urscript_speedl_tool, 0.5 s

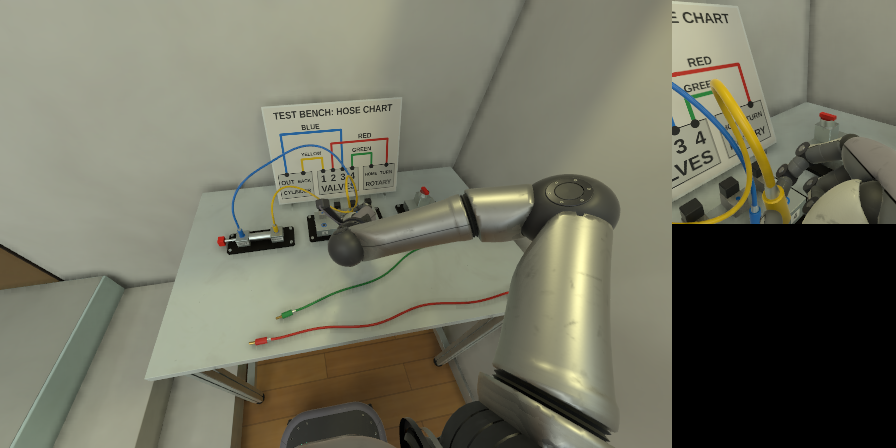R 38 440 428, -35 64 69, 87 -6 50, 3, tips 16 27 90, 19 47 92, 6 38 52, -9 36 47. Base. Camera 582, 0 74 67, 100 0 0

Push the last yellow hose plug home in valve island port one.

speedl(in_tool([-0.035, -0.038, 0.110, -0.02, 0.28, 0.11]), a=5)
rq_move(255)
set_thumb([0.003, 0.003, -0.002])
set_index([0.000, -0.003, -0.002])
set_middle([0.000, 0.000, 0.000])
set_ring([0.000, 0.002, -0.002])
set_base([0.000, 0.000, 0.000])
